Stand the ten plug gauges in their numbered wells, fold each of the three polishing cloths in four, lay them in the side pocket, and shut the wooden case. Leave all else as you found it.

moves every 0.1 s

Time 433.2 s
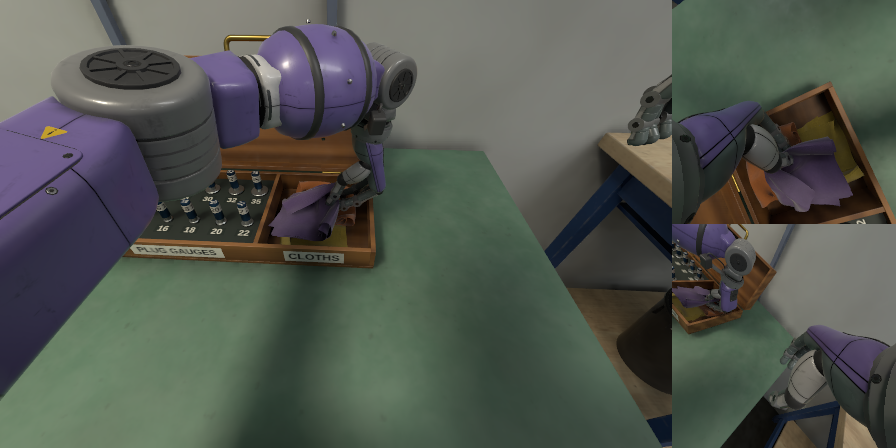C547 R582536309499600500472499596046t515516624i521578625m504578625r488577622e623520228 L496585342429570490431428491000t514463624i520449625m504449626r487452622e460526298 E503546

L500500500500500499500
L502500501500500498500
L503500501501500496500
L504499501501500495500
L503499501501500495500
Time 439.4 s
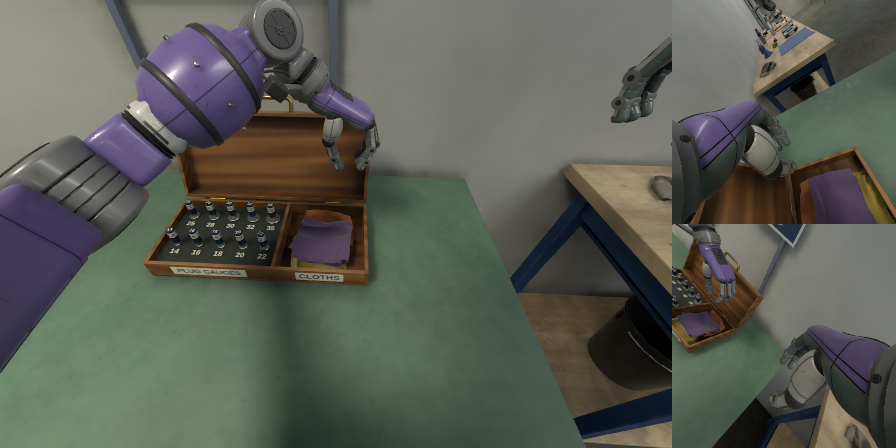C547 R583534319499600502472498596046t515516624i521578625m504578625r488577622e621511232 L502569353502600502401503486023t515472624i521435625m504435625r487434622e431546299 E503546

R499481500e496465492 L500481499e510480491
R500480501e494461492 L500481499e512479490
R500484501e493460492 L500485500e514480488
R500490501499500500500e492461493 L500492500499500500500e517481487
R500499502e494474497 L500501500e514492491
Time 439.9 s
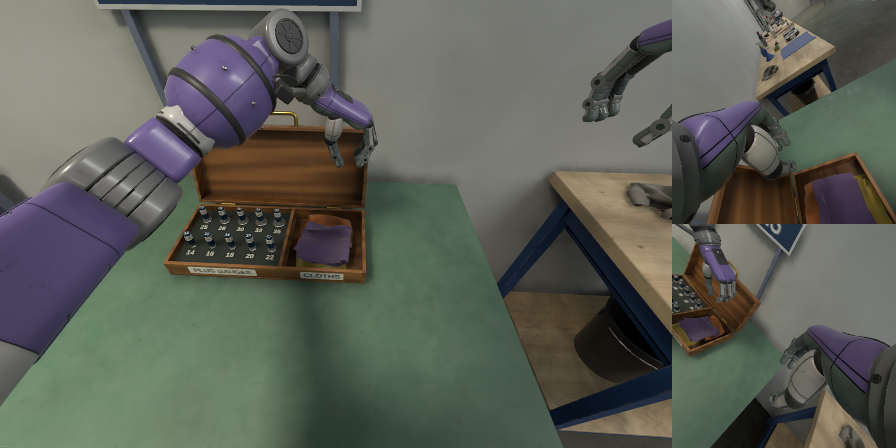C547 R583538328499600501472499596046t515516624i521578625m504578625r488577622e618503236 L503573361503600501401503486023t515472624i521435625m504435625r487434622e438547302 E503546

R501504503499500500500 L500505501499500501500e508502497
Le503505501
L501496501
hold
hold
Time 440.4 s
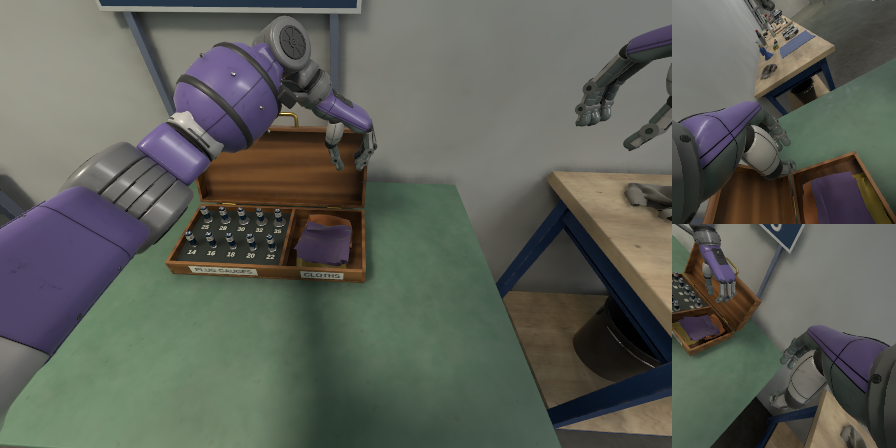C547 R583540330499600500472500596046t515516624i521578625m504578625r488577622e617501238 L503576362502600500401502486023t515472624i521435625m504435625r487434622e441549303 E503546

L498498501500498499500
L496497503500496499500
L494496505501495498500
L492494506502493498500
L490493508502490498500
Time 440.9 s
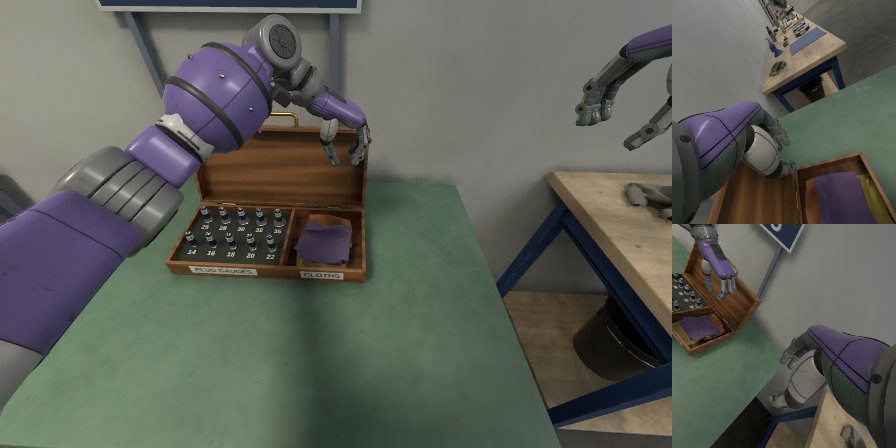C547 R583540330499600500472500596046t515516624i521578625m504578625r488577622e617501238 L500574365504600502403505477023t515472624i521435625m504435625r487434622e438550302 E503546

L488493510502488497500
L485492512502486496500
L483490513502484496500
L482489514503483496500
L483490514503483496500
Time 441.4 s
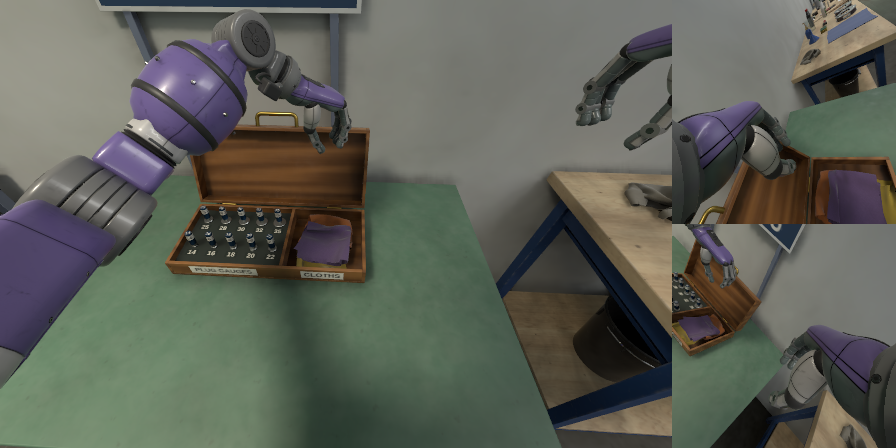C547 R583540330499600500472500596046t515516624i521578625m504578625r488577622e617501238 L492570371510599508414513451023t515472624i521435625m504435625r487434622e430551300 E503546

L483491514503483496500
L483490514503483495500
L483490514503484495500
L483491515502484496500
L484493516502483496500
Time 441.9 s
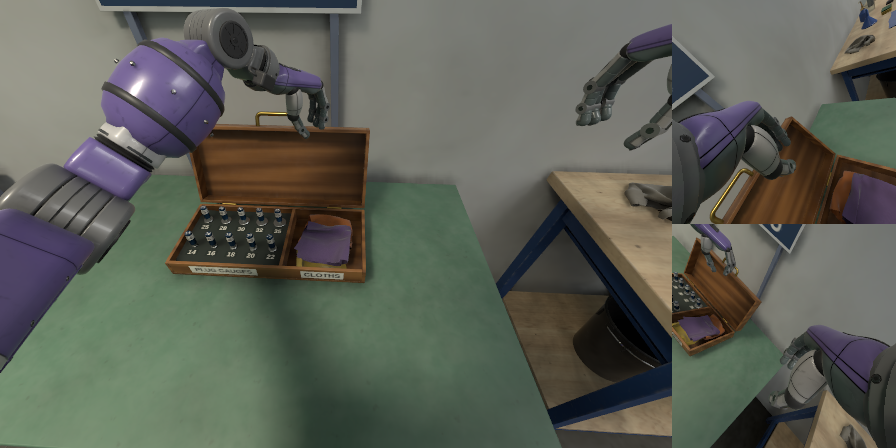C547 R583540330499600500472500596046t515516624i521578625m504578625r488577622e617501238 L483565379514598516434521428023t515472624i521435625m504435625r487434622e424552298 E503546

L485494516503483496500
L485495517503485498500
L486495518502488499500
L487496519501488500500
L488498519501488500500
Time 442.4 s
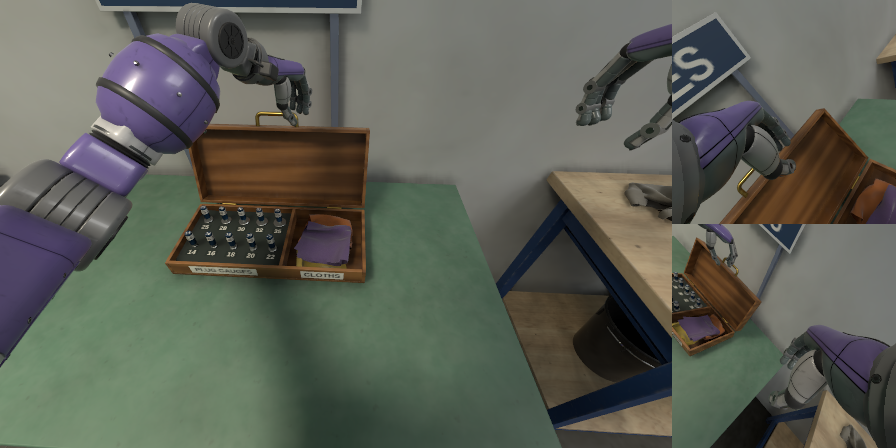C547 R583540330499600500472500596046t515516624i521578625m504578625r488577622e617501238 L475562389512597523455526414023t515472624i521435625m504435625r487434622e424551298 E503546

L488499520501488500500
L487500520501489500500
L488499520502489500500
L488500520502488500500
L488500520501488500500
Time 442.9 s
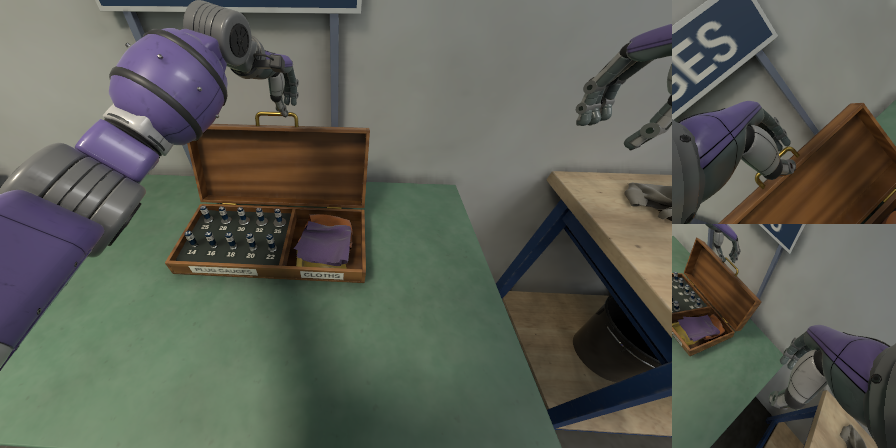C547 R583540330499600500472500596046t515516624i521578625m504578625r488577622e617501238 L468563399508596526472527408023t515472624i521435625m504435625r487434622e428548300 E503546

L489500520501488500500
L490500519502489500500
L490500518502490500500
L491500516501492500500
L493500512501493500500
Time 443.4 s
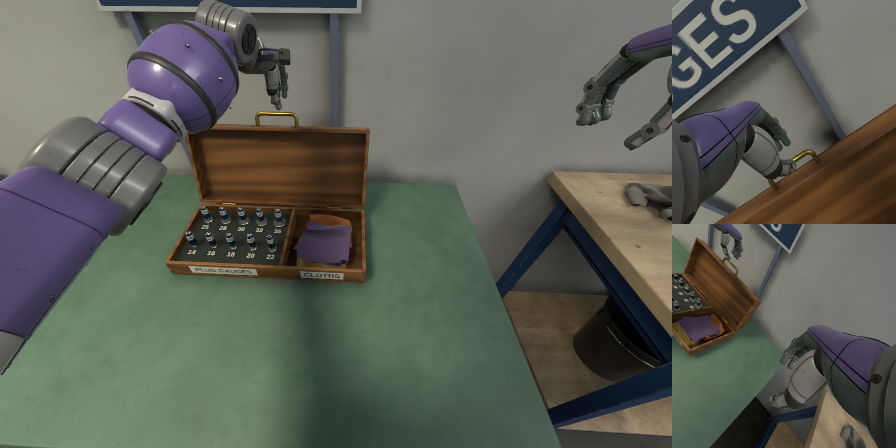C547 R583540330499600500472500596046t515516624i521578625m504578625r488577622e617501238 L462563409503596529491529405023t515472624i521435625m504435625r487434622e436543303 E503546

L495500509501494500500
L496499507501496500500
hold
L499501502500499500500
hold
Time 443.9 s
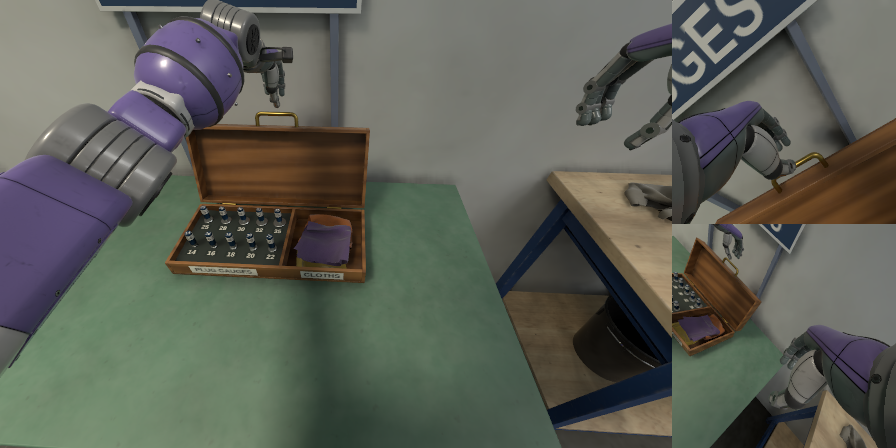C547 R583540330499600500472500596046t515516624i521578625m504578625r488577622e617501238 L461563412502596530497530405023t515472624i521435625m504435625r487434622e439540304 E503546

hold
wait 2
L500502500
L500503501
L499505501
L500505501
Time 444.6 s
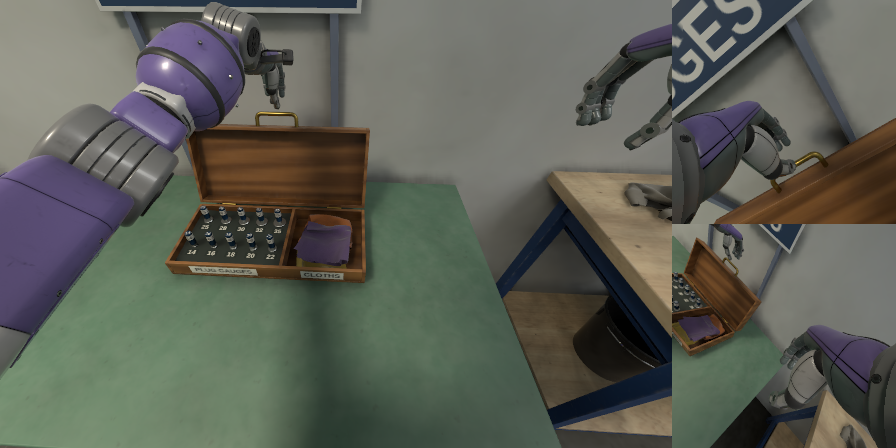C547 R583540330499600500472500596046t515516624i521578625m504578625r488577622e617501238 L461564412502595530497530405023t515472624i521435625m504435625r487434622e440540304 E503546

L500506501
L500506501
L499506501
L500506501
L500506501
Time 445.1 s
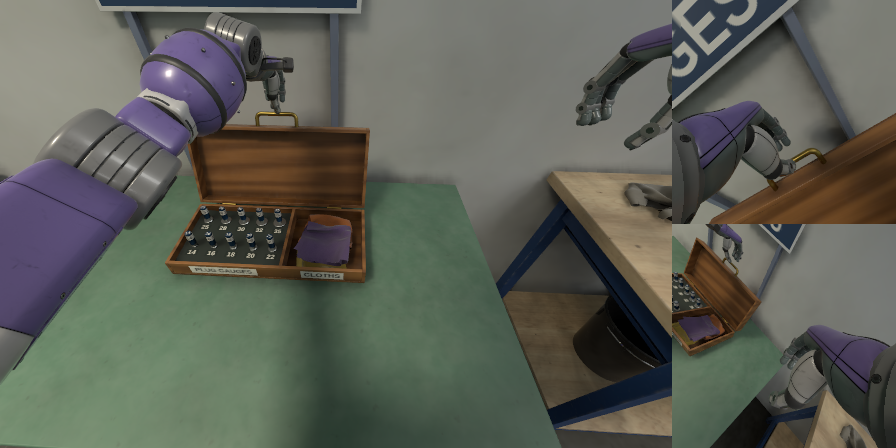C547 R583540330499600500472499596046t515516624i521578625m504578625r488577622e617501238 L460567413502595530497530405023t515472624i521435625m504435625r487434622e440541304 E503546

L500506501
L499505501
L499505501
L499506502
L500506502500500501500
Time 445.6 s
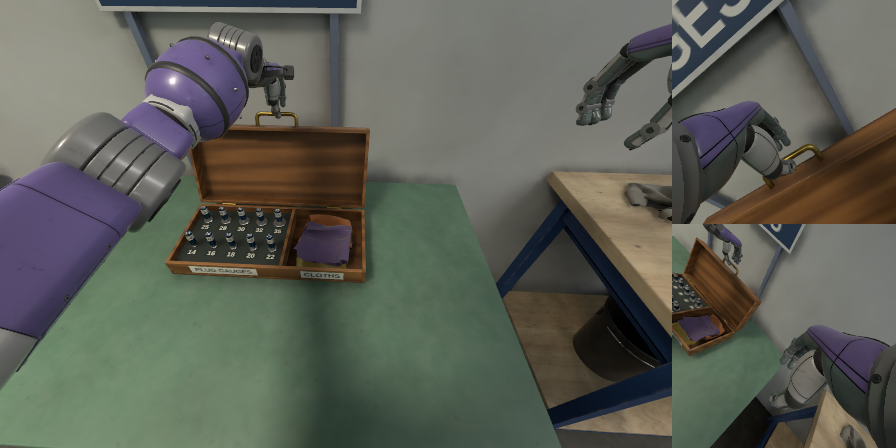C547 R583540330499600500472499596046t515516624i521578625m504578625r488577622e617501238 L460570413502596530497530405023t515472624i521435625m504435625r487434622e441542304 E503546

L500505501
L500505501
L499506501
L500505501
L500505501
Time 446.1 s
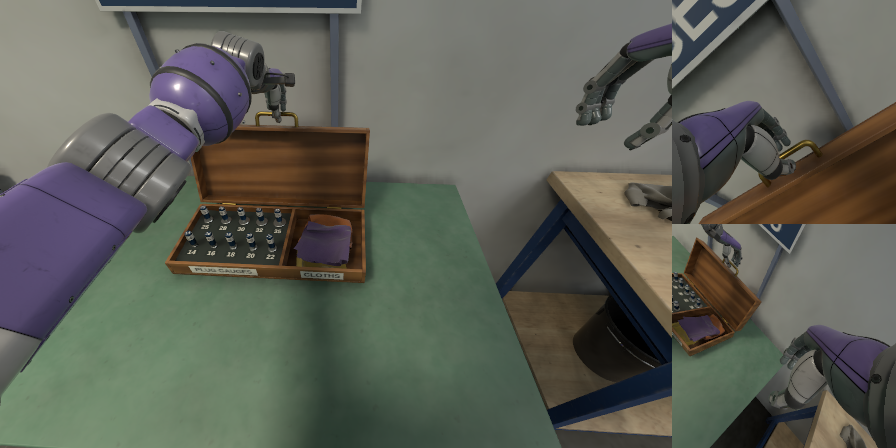C547 R583540330499600500472499596046t515516624i521578625m504578625r488577622e617501238 L460573414501596530496530405023t515472624i521435625m504435625r487434622e443542304 E503546

L500504501
L500503501
hold
hold
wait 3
L499500500
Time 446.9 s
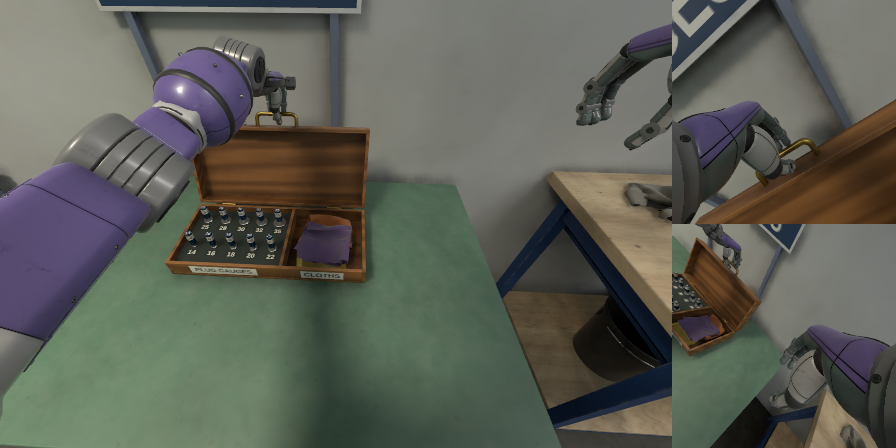C547 R583540330499600500472499596046t515516624i521578625m504578625r488577622e617501238 L460574414501595530496530405023t515472624i521435625m504435625r487434622e443542304 E503546

hold
hold
hold
Lt500495500i500504500m500505500r500505500
hold
Lt500495500i500504500m500505500r500505500
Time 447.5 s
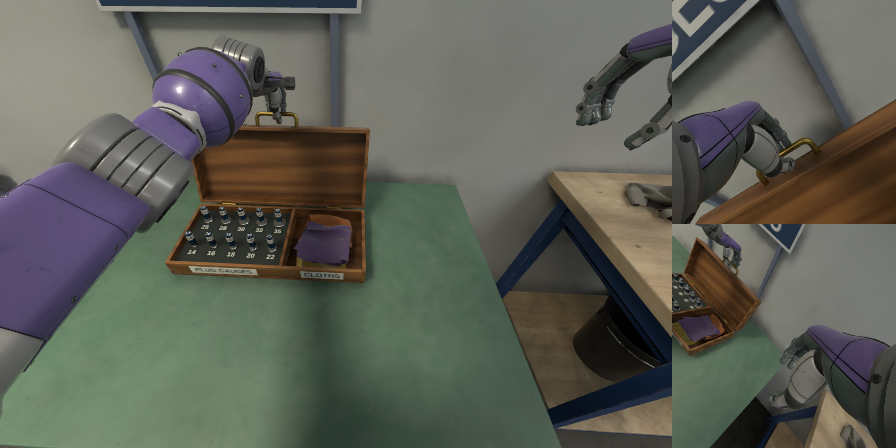C547 R583540330499600500472499596046t515516624i521578625m504578625r488577622e617501238 L460574414501595530496530405015t515468624i521438625m504439625r487439622e443542304 E503546

Lt500496500i500504500m500505500r500505500
Lt500496500i500504500m500505500r500505500
Lt500496500i500504500m500505500r500505500
Lt500496500i500504500m500506500r500501500
Lt500501500i500504500m500500499
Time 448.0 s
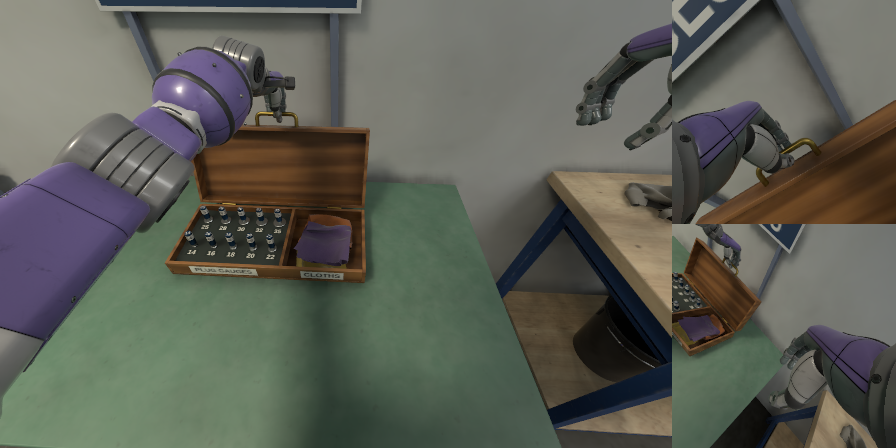C547 R583540330499600500472500596046t515516624i521578625m504578625r488577622e617501238 L460574414501595530496530405005t515464625i521443626m504444627r487442622e443542304 E503546

Lt500501500
Lt501491497i499503498m500504498r501503499
Lt502483494i499508496m500507497
Lt502478491i499511495m500509497r501504498
Lt502480492r500504498
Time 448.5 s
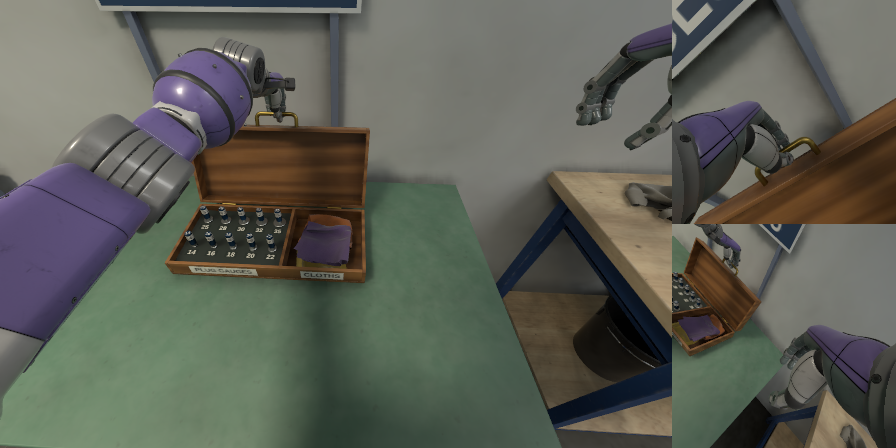C547 R583540330499600500472500596046t515516624i521578625m504578625r488577622e617501238 L460575414501596529496529404000t515461623i521446624m504447625r488444622e443542304 E503546

hold
hold
Li499508497m501504498
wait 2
L500497498
L500496497501499499500
L500496495
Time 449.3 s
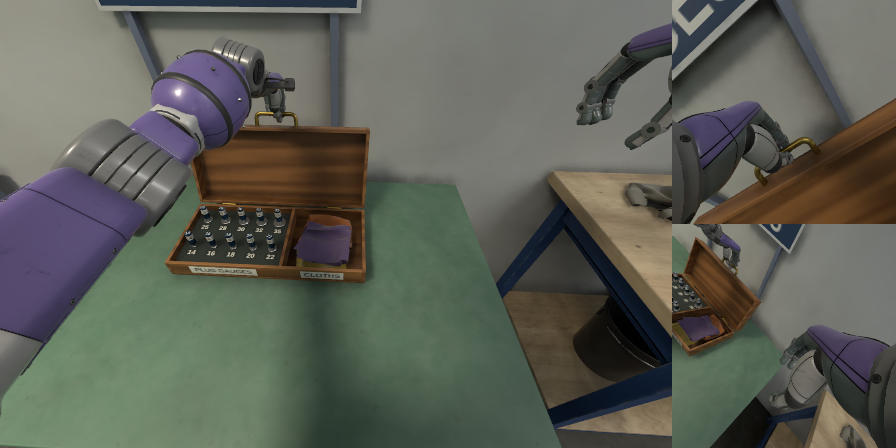C547 R583540330499600500472499596046t515516624i521578625m504578625r488577622e617501237 L460575414501595530497530405000t515461624i520447624m504448625r487444621e442544303 E503546

L499495493501500500500
L499494491502500500500e482508496
L499494490e480508495
L499493487502500500500
L499493486502500500500
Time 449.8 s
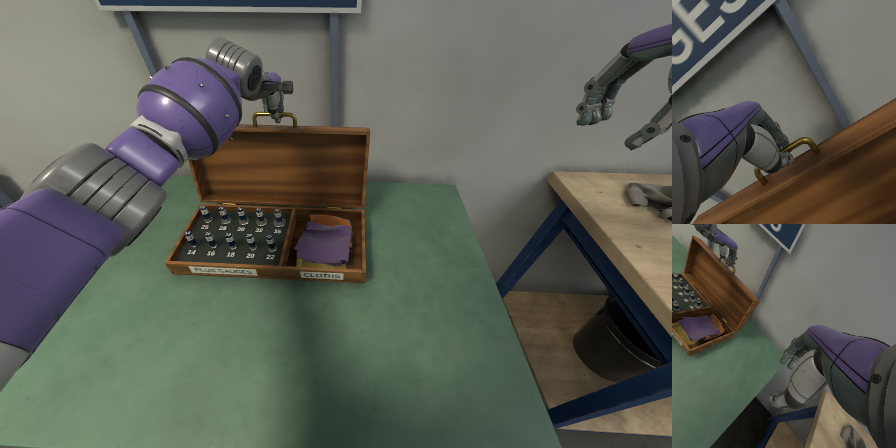C547 R583540330499600500472500596046t515516624i521578625m504578625r488577622e617501237 L459573409501594533497533406000t515461624i520447624m504448625r487444621e432549301 E503546

L499493485502500500500
R500500499 L499491484502500500500t501481492i500507497m500505497
L499492484502500500500
L499492485502499499500
L499492485502499499500
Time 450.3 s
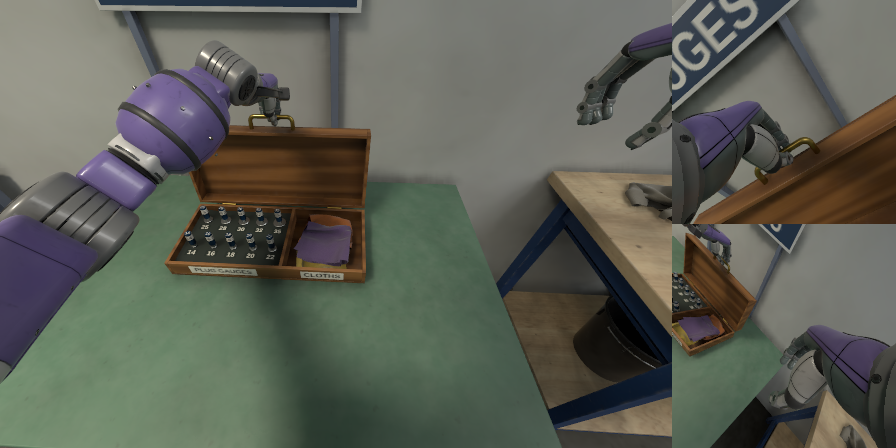C547 R583540329499600500472499596046t515516624i521578625m504578625r488577622e617501237 L459571401501593537497537407000t515462624i521447624m504448625r487444621e424555296 E503546

L499492484503500500500
L499493484503500500500
L499493484
L499494484502500500500
L499494484503500500500
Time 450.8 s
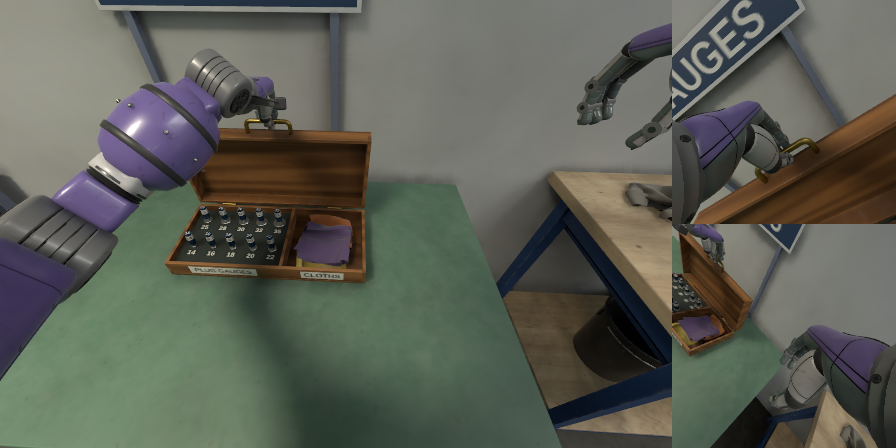C547 R583540329499600500472500596046t515516624i521578625m504578625r488577622e617501237 L459570394501592540497540408000t515462624i521447624m504448625r487445621e417559292 E503546

L499494483
L499495483502500499500
L499495483502500500500t501479492i500506498r500501500
L499495483502500500500
L499496483502500500500
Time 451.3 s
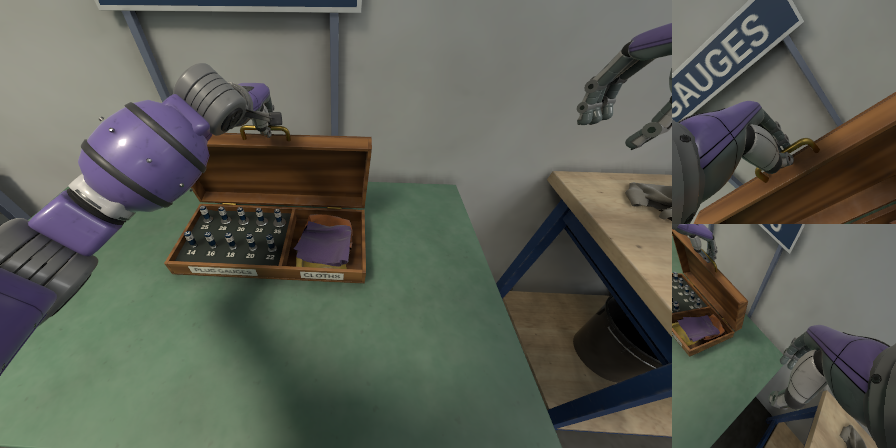C547 R583540329499600500472500596046t515516624i521578625m504578625r488577622e617501237 L459570385501589545497545411000t515463624i521447624m504448625r487445621e412563286 E503546

L500496483502500500500
L500497483502500500500e490503491
L500497483502500500500e489503490
L499498482502500500500e490503490
L499498482502500500500e491504490
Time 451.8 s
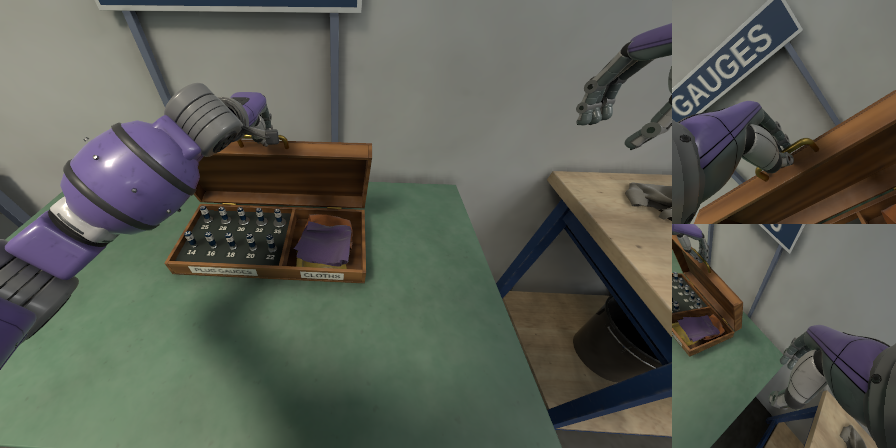C547 R583540330499600500472500596046t515516624i521578625m504578625r488577622e617501237 L458571378502587549497549413001t515463624i521447624m504447625r487444621e407566281 E503546

L500499483502500500500e491504490
L500499483502500500500e491504491
L500500483502500500500e491504491
L500501483502500500500e492504490
L500501482502500500500e492504489
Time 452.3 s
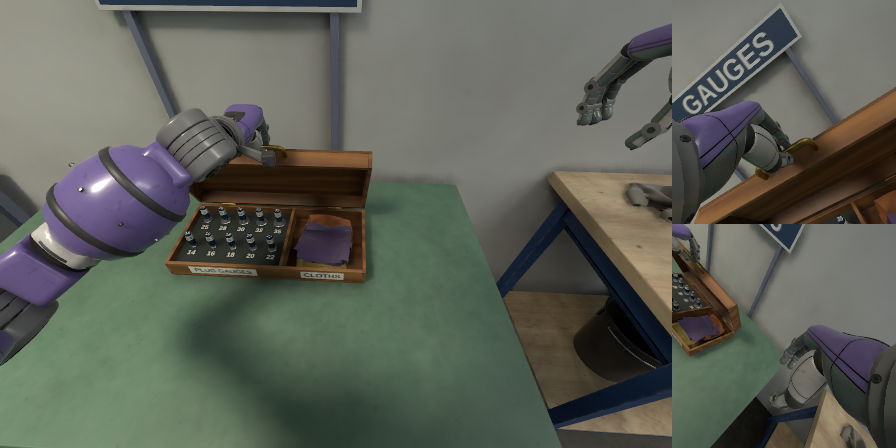C547 R583540330499600500472500596046t515516624i521578625m504578625r488577622e617501237 L458573371502585553497553415001t515463624i521447625m504447625r487444621e403569276 E503546

L499502482502499500500e492504489
L500502483502500500500e493504490
L500503483501500500500e493504490
L500503483501500500500e493504489
L500504483502500500500e493504489
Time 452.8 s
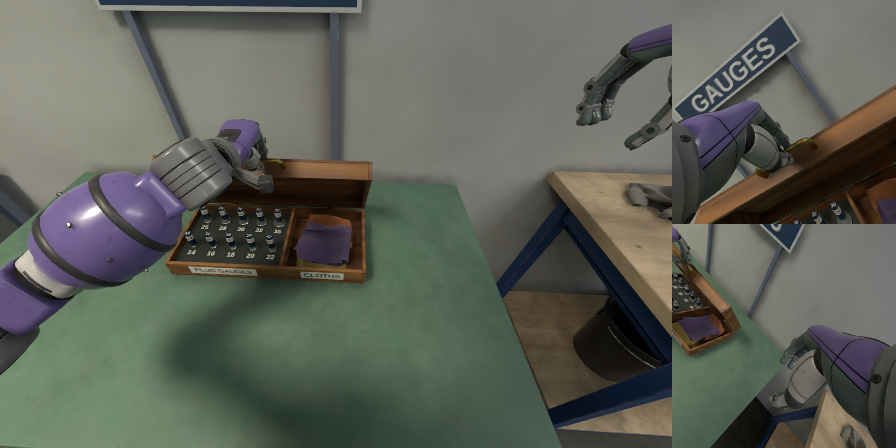C547 R583540330499600500472500596046t515516624i521578625m504578625r488577622e617501237 L458576363502583556497556417001t515463624i521447625m504447625r487444621e399572270 E503546

L500504483502500500500e493504489
L500505483502500500500t502478491i499506497m501507496r500502499e494504489
L500505484e495504489
L500505485501500500500e495503490
L500504487501500500500e496502492
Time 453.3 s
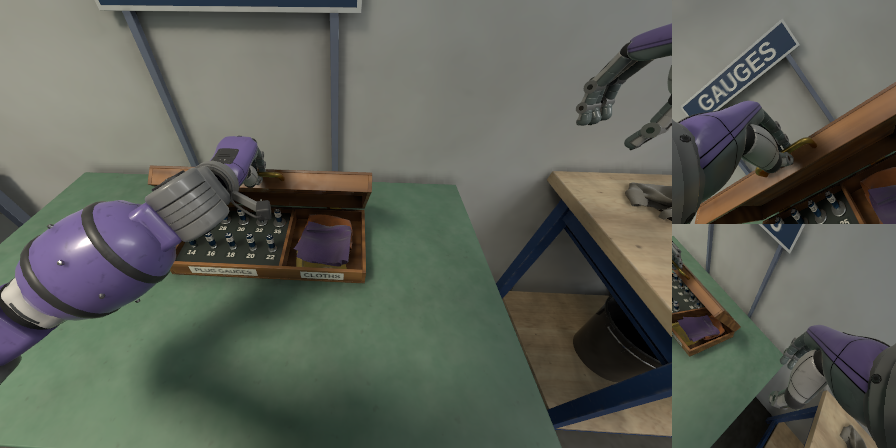C547 R583540330499600500472500596046t515516624i521578625m504578625r488577622e617501237 L458580357502580560497560420001t515463624i521446624m504447625r487444621e397574264 E503546

L500503488501499500500e497502493
L500502490e498502495
L500501492500500500500e498501496
Le498500498
L500499495
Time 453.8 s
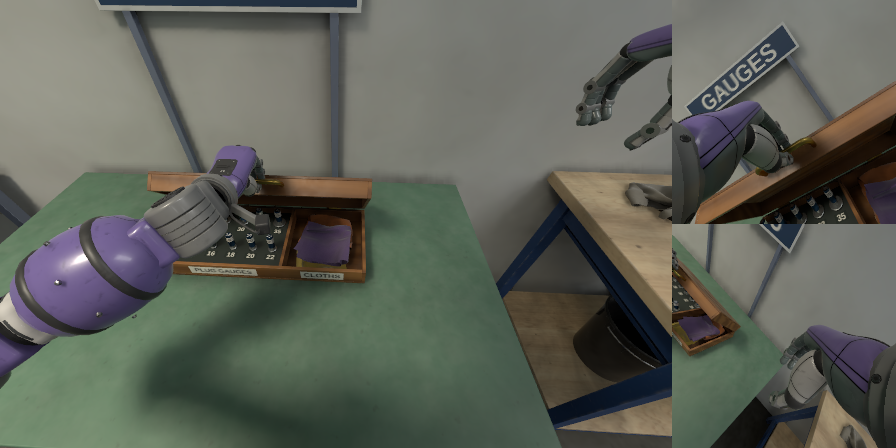C547 R583540330499600500472500596046t515516624i521578625m504578625r488577622e617501237 L457582354502579561497561421001t515463624i521446624m504447625r487444621e396575261 E503546

hold
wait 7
L501499496
L501501495500499500500
L500503494
L500504492500500500500
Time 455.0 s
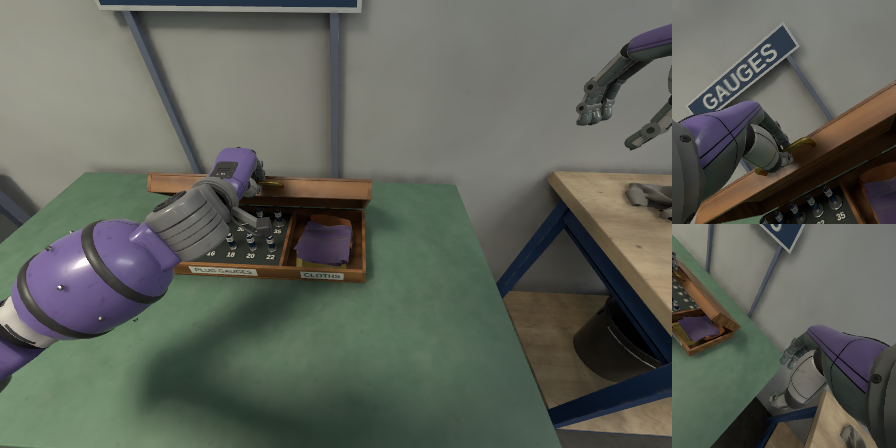C547 R583540330499600500472500596046t515516624i521578625m504578625r488577622e617501237 L458582354502579562498562421000t515462624i521446624m504447625r487444621e396576261 E503546

L500506491501500500500
L500507491
L500508489501500500500
L500509488501500500500e496503490
L500510487501500500500e497503490
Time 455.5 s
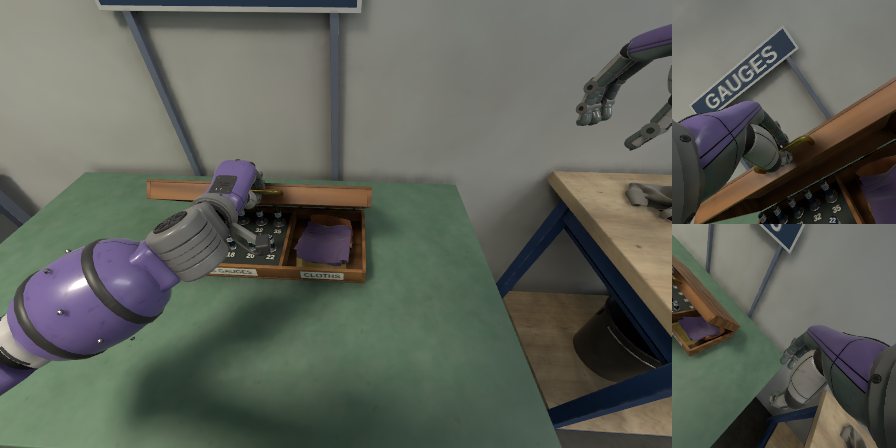C547 R583540330499600500472500596046t515516624i521578625m504578625r488577622e617501237 L457586351502577564497564423000t514459623i521446624m504447625r487444622e395578256 E503546

L500511487501499500500e497504489
L500511487502499500500t503483493m500508496r501504499e498504488
L500512487e498505488
L500512487501500500500e498505488
L500512487501500500500e498505488
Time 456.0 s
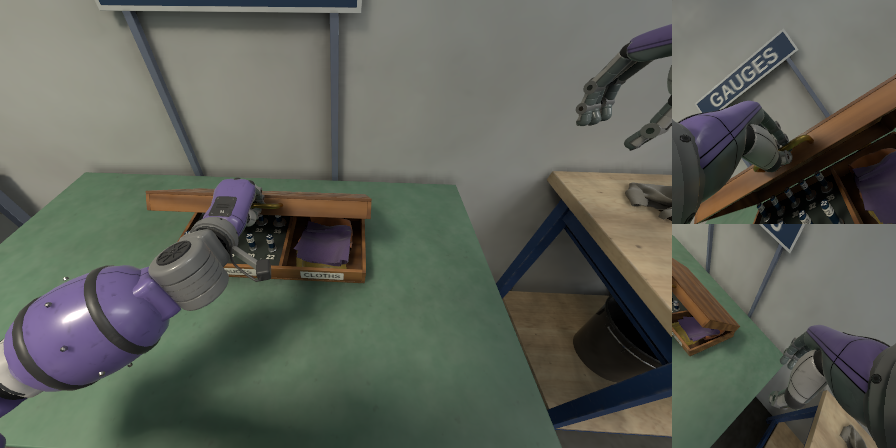C547 R583540330499600500472500596046t515516624i521578625m504578625r488577622e617501237 L457591345502574567498567426000t515459623i521446624m503448624r487444622e394580251 E503546

L500512488502500500500e499504488
L500513487e500505488
L500513488501499500500e500505489
L500513488501499500500e501505489
L500513489501500500500e501504489
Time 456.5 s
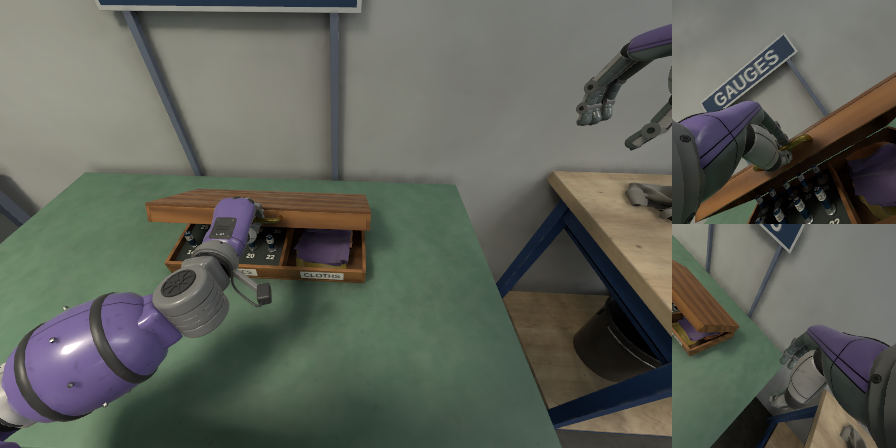C547 R583540330499600500472500596046t515516624i521578625m504578625r488577622e617501237 L457597341502571570498570429000t515458623i521446624m503448624r487444622e394582245 E503546

L500514489501500500500e501505489
L500515488501500500500i500507498r501504498e501505489
L500515489501500500500e502505490
L500514490502499500500e503505490
L500515490e503505490
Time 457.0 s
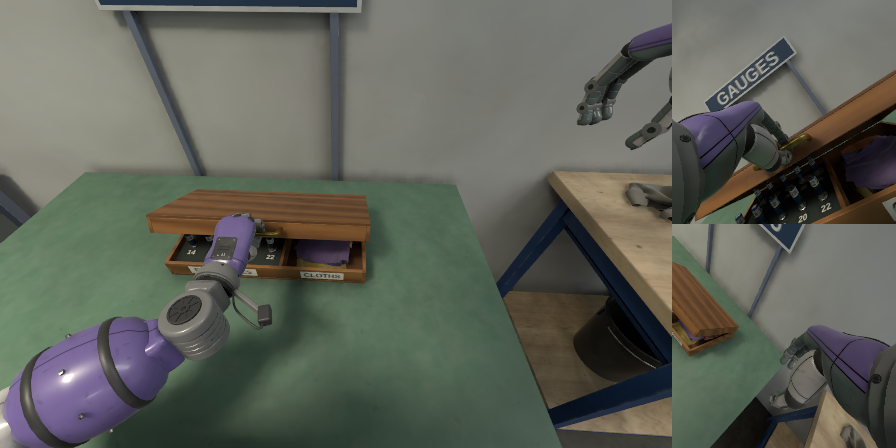C547 R583540329499600500472500596046t515516624i521578625m504578625r488577622e617501237 L457603338503568573498573432000t515458623i521446625m503449624r488445621e394585240 E503546

L500516490501500500500e503505490
L501516490501500500500e503505491
L500516490501500500500e505505492
L500516491501500500500e505505492
L501515492501499500500e505506493
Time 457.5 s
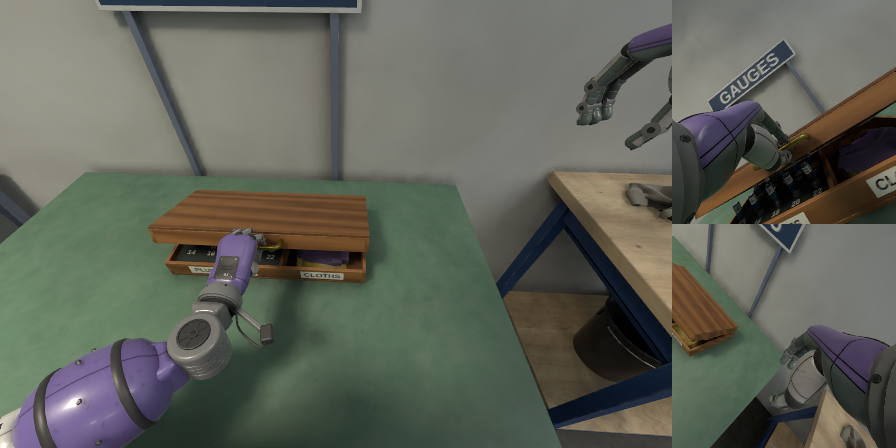C547 R583540330499600500472500596046t515516624i521578625m504578625r488577622e617501237 L457609335503566575498575434000t515457623i521446625m503449624r488445621e396587235 E503546

L501514492501499500500e504505494
L501512493
L501511493500500500500
L501509494i499508497m501506497r500503499
L501508495
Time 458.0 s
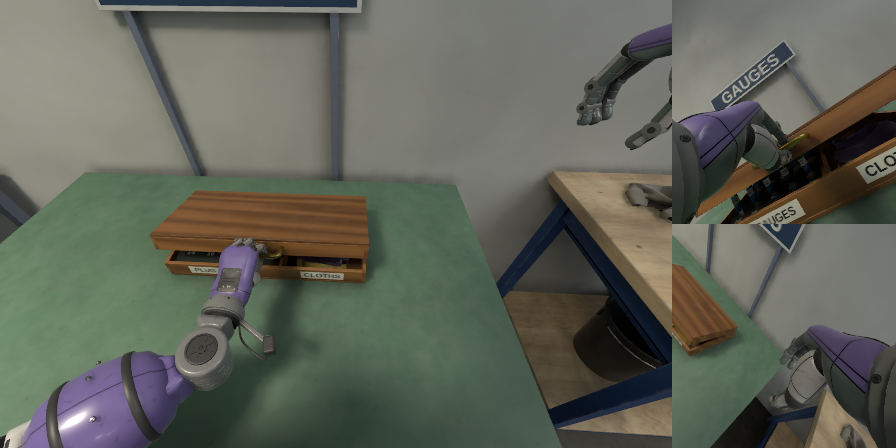C547 R583540329499600500472500596046t515516624i521578625m504578625r488577622e617501237 L457614333503563577498577437000t515457622i521446625m503450624r488445621e397588233 E503546

hold
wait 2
L500504496
hold
L501505495
L501506495500500500500
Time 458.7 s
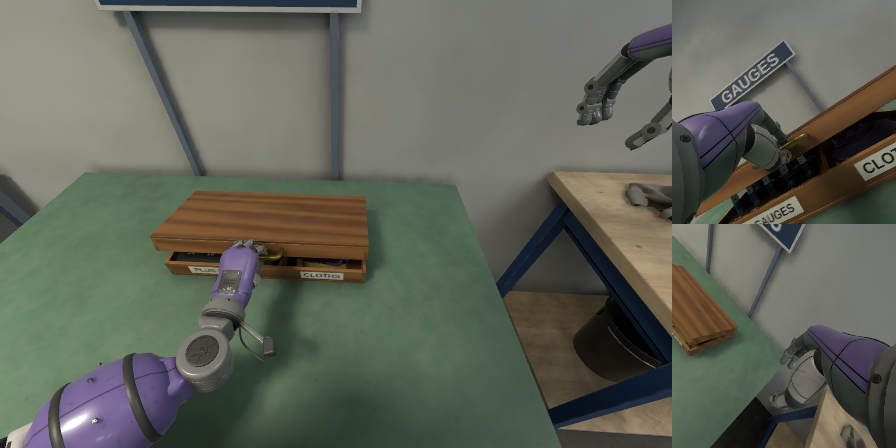C547 R583540329499600500472500596046t515516624i521578625m504578625r488577622e617501237 L457615333503563577498577437000t515457622i521447625m504450624r488446621e397589233 E503546

L501507495
L501507495
L500507495
L500508494500499500500
L501508495
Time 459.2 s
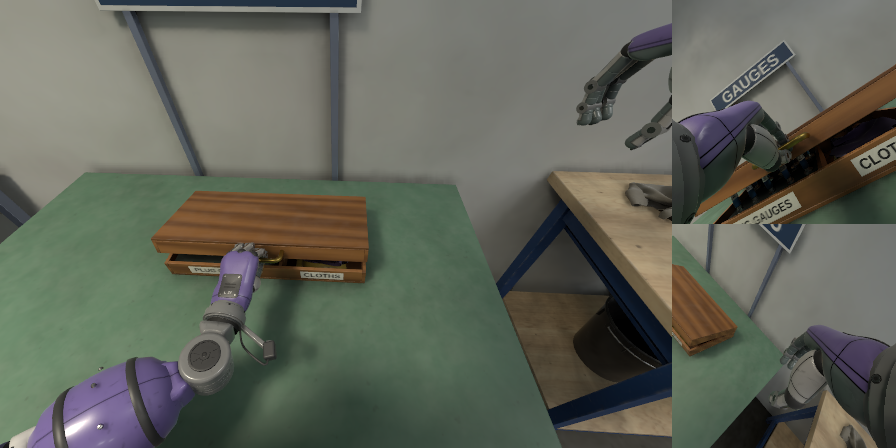C547 R583540329499600500472500596046t515516624i521578625m504578625r488577622e617501237 L457617332503562578498578438000t515457622i521447625m504450624r488446621e398589232 E503546

L501508495
L501507495
L501508495
L500508495500500500500
L500508495
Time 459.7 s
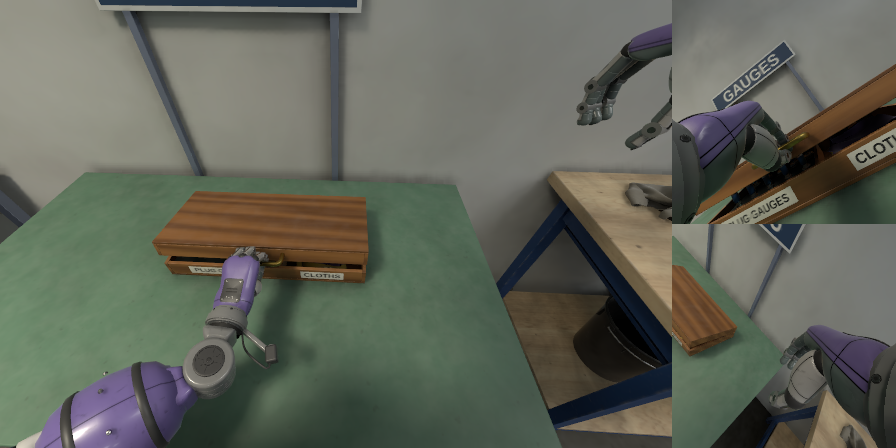C547 R583540329499600500472500596046t515516624i521578625m504578625r488577622e617501237 L457619332503561579499579439000t515457622i521447625m504450624r488446621e399590231 E503546

L501507495t503486495i499508497r500503498
L501507495
L500508495500500501500
L500508495i500509496m501506497r500502499
L500508495
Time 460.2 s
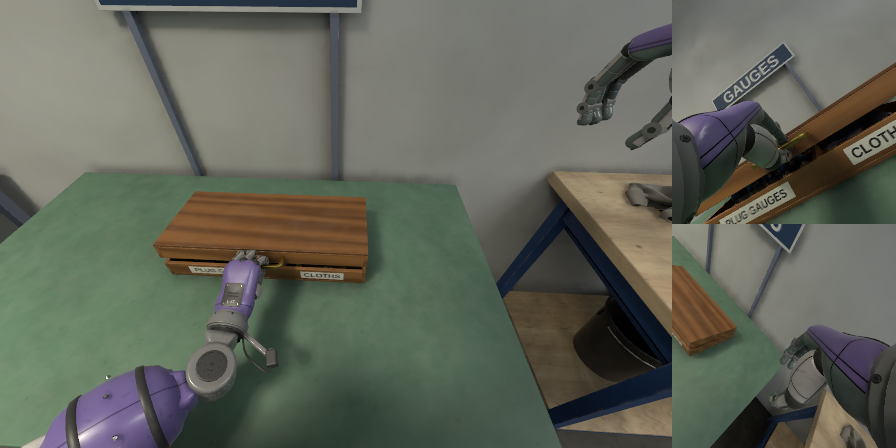C547 R583540329499600500472500596046t515516624i521578625m504578625r488577622e617501237 L457621332503560580498580440000t515456623i521447625m504451624r487446621e400591231 E503546

L500508495499499500500
L501508495
L501508495500499500500
L501508495
L501508495
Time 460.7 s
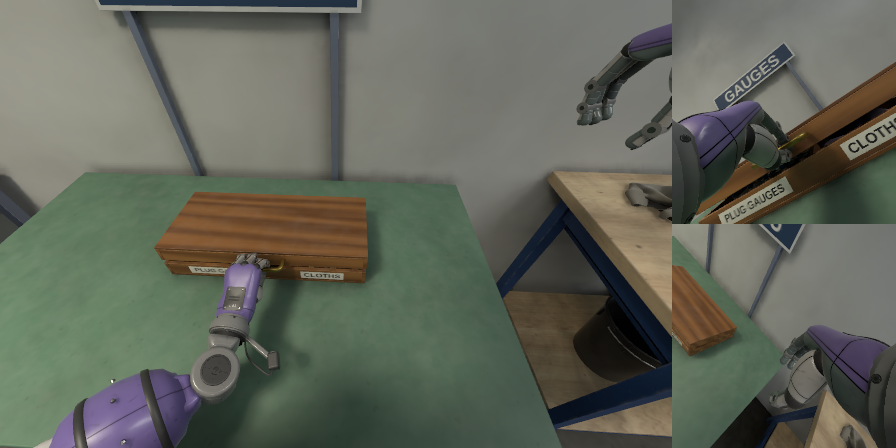C547 R583540329499600500472500596046t515516624i521578625m504578625r488577622e617501237 L457623332503559581498581441000t515456623i522447624m504451624r487446621e401592231 E503546

L500507495499500500500
L500508495
L500508495500500500500
L501508495
L501508495
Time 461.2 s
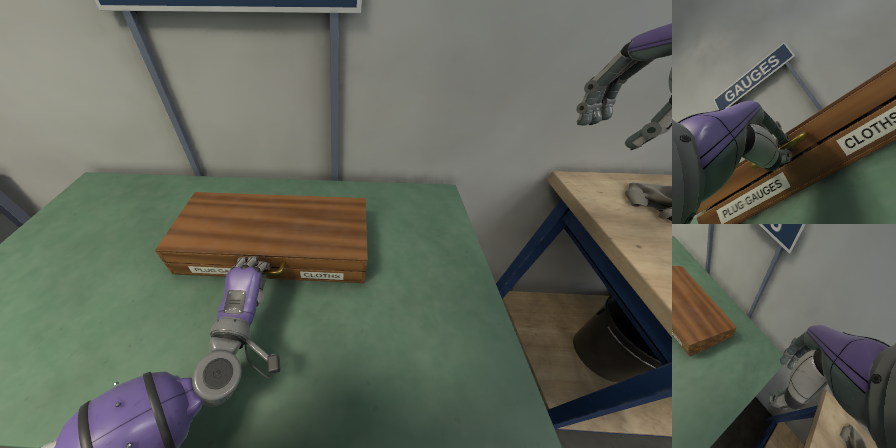C547 R583540329499600500472500596046t515516624i521578625m504578625r488577622e617501237 L457625331503558581498581442000t515456623i522447624m504451624r487446621e401592230 E503546

L501508495
L501507495
L501507495500500500500
L500508495
L500508496
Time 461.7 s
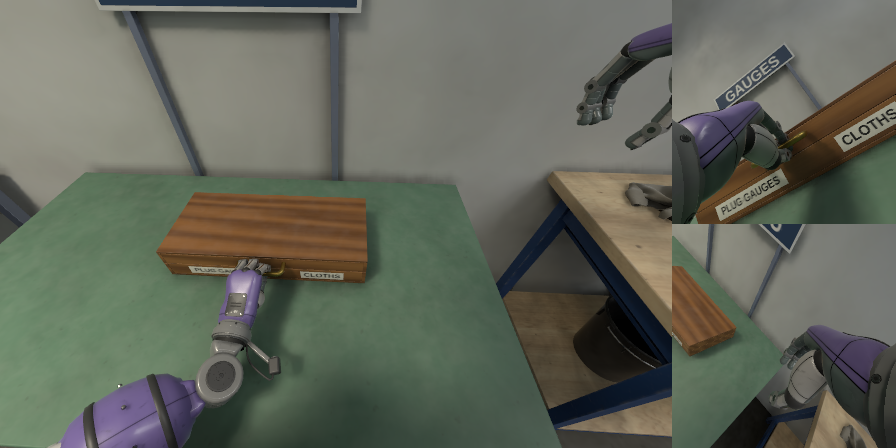C547 R583540330499600500472500596046t515516624i521578625m504578625r488577622e617501237 L457627331504557582498582443000t516455623i522446625m504451624r487446621e402593230 E503546

L500496499500500500500t502485493i498510496m500503499r501501500
Li498511496
hold
L500503497m501504498
hold
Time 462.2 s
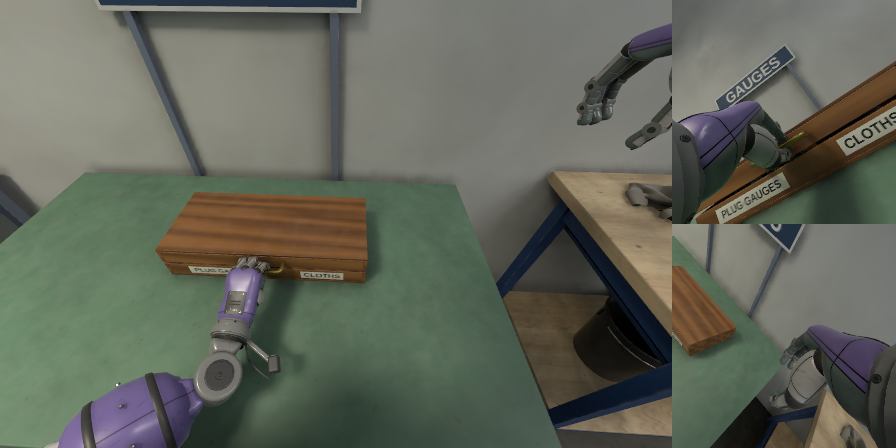C547 R583540329499600500472500596046t515516624i521578625m504578625r488577622e617501237 L457625332504557582498582443000t515455622i521446625m504451624r488446621e402593231 E503546

hold
L500503497
L500504497
L500505498
L500505498
L500504498i499511495
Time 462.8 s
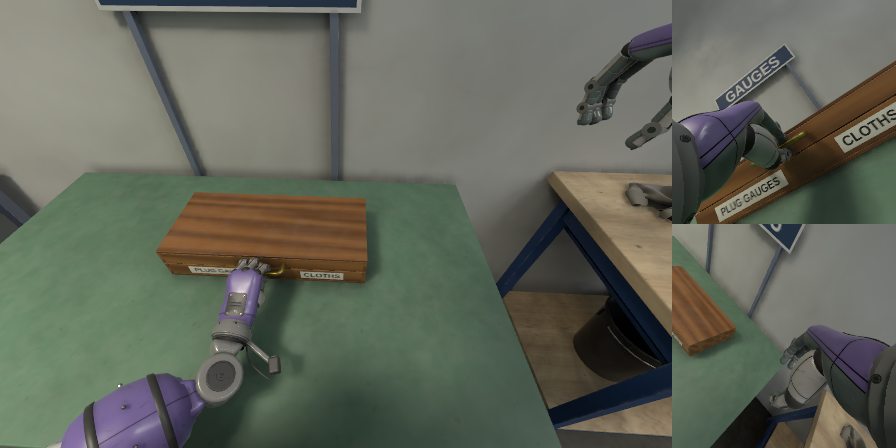C547 R583540329499600500472500596046t515516624i521578625m504578625r488577622e617501237 L457627331504557582498582443000t515455622i521447625m504451624r488446621e402593231 E503546

L500504498
hold
L500504498i499512495
hold
L500504498r499500500
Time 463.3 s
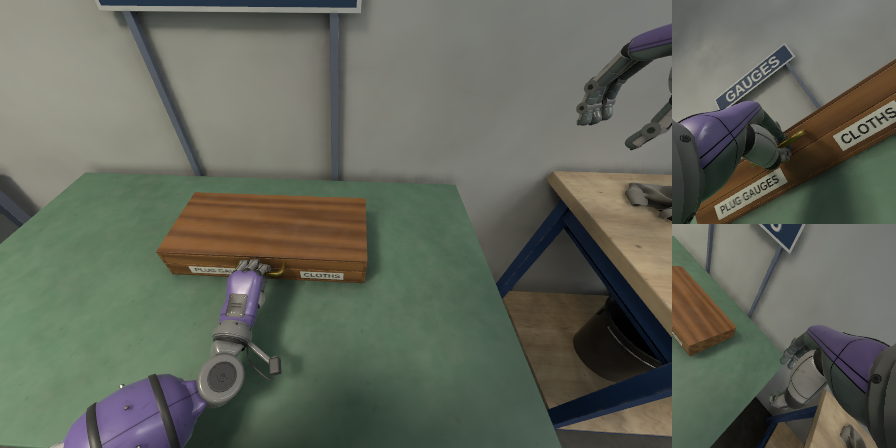C547 R583540330499600500472500596046t515516624i521578625m504578625r488577622e617501237 L457628332504557582499582443000t515454622i521446625m504451624r487446621e403593231 E503546

Lr500501500
hold
Li499512495r501502499
hold
L500506499
Lt501494497i500506497m500498499r500497500
L500504497t500510501i501494499m500489501r500493500
L500502496t500521503i501486501m500484502r500489501
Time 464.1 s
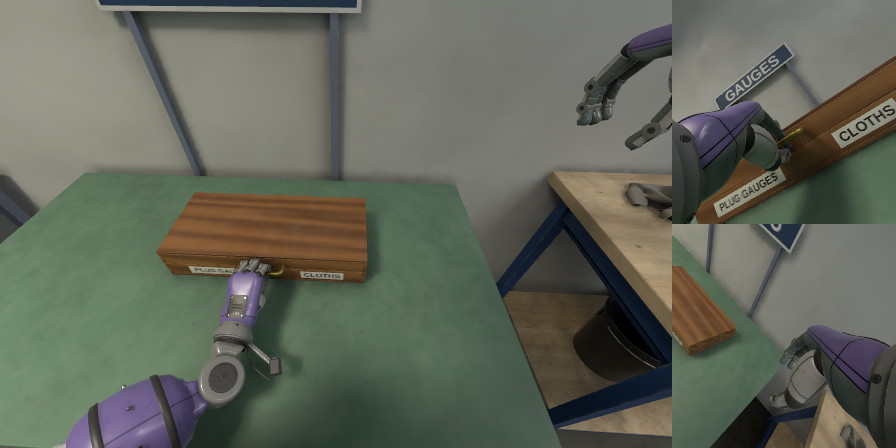C547 R583540329499600500472500596046t515516624i521578625m504578625r488577622e617501237 L457629331504557582499582443000t515458622i521442624m504444624r488442621e403594231 E503546

L500501496t500521503i500486501m500488501r500490501
L499499497i500490501m500489501r499490501
Li500497500
L500499499
Li500501500r500499500
L500499499
